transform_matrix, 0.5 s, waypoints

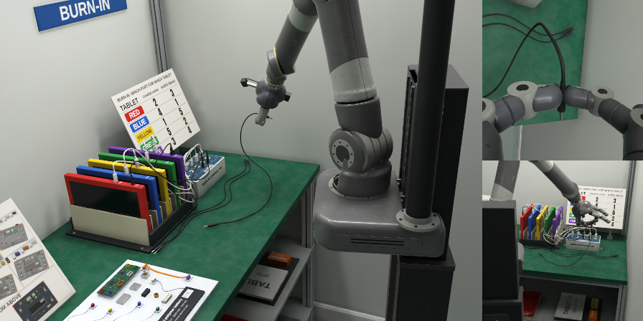R 374 -487 273, 31 -51 -80, -17 -86 48, 0, tips 0 -13 158, 30 95 176, 0 10 160, -30 95 176. Base. Camera 108 1139 854, 19 -89 -41, -98 -18 -6
matrix: 0.935 -0.166 0.314 0.374 0.019 -0.859 -0.512 -0.487 0.355 0.484 -0.800 0.273; gripper: 0.000; thumb: 0.000 -0.013 0.158; index: 0.030 0.095 0.176; middle: 0.000 0.010 0.160; ring: -0.030 0.095 0.176
base: 0.000 0.000 0.000

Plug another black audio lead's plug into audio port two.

matrix: 0.609 -0.523 0.596 0.498 0.065 -0.716 -0.695 -0.464 0.791 0.462 -0.402 0.202; thumb: 0.000 0.003 0.147; middle: 0.000 -0.016 0.141
